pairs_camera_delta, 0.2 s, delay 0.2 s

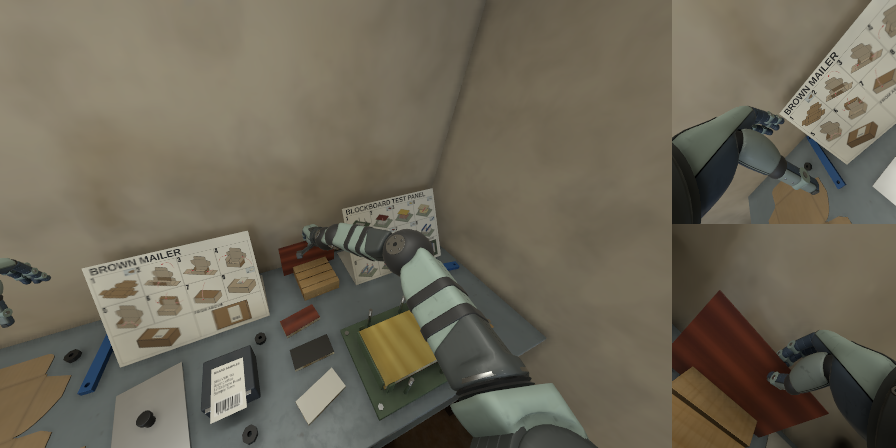R -104 70 849, -15 56 81, -41 -78 47, 7, tips 13 29 104, 20 48 105, 6 49 105, -8 34 55. L -573 136 414, 0 80 60, 38 56 -74, 81, tips 13 10 103, 18 -89 104, 3 -89 105, -11 -90 102. Base. Head -22 37. Camera 718, 0 -80 -61

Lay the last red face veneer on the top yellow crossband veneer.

R: position x=+0 y=+0 z=+0 grip=-7 thumb thumb_x=+0 thumb_y=+6 thumb_z=+0 index index_x=-1 index_y=-7 index_z=+0 middle middle_x=+0 middle_y=-6 middle_z=+0 ring ring_x=+0 ring_y=+0 ring_z=-1 | L: position x=+0 y=+0 z=+0 rotation rx=+0.0 ry=-0.1 rz=+0.1 | base forward=+0 left=+0 turn_left=+0.0
